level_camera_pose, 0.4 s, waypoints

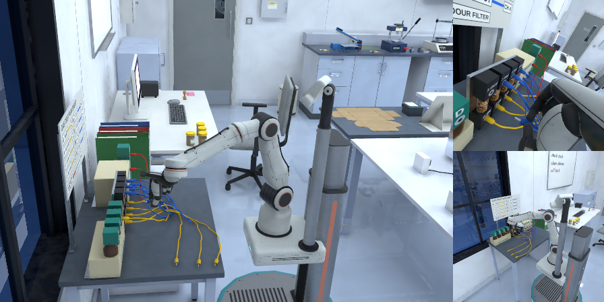R -275 966 1650, -25 97 3, -24 -9 97, 0, tips 24 53 154, 26 80 156, 9 64 89, -14 61 80, -31 59 72. Base. Camera 1109, 2 40 92, 100 -4 0
R431742662475597503476491597000t500500500i500500500m500500500r500500500l500500500 B500500500

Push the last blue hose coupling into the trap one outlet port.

R418740664475597506486490598000t504522488i505479487r499500500l501500500 B501500500
